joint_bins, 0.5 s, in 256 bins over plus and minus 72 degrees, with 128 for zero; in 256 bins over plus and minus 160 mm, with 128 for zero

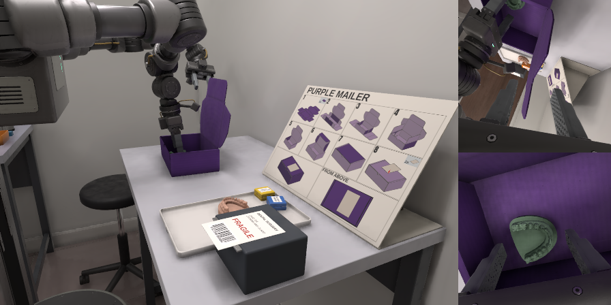R joints 98 -14 -114 91 -66 0 20, 454 75 46, 14 0 -99, -8 -100 -1, 78. L joints 97 41 -96 76 -55 53 55, 590 190 241, -15 -81 -57, 98 -7 -17, 44. Torso joints 701. Base. Camera 221 -893 330, 39 87 -29, 92 -40 0

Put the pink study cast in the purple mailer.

144 149 135 151 124 136 129 185 128 128 128 128 128 128 128 103 127 128 128 128
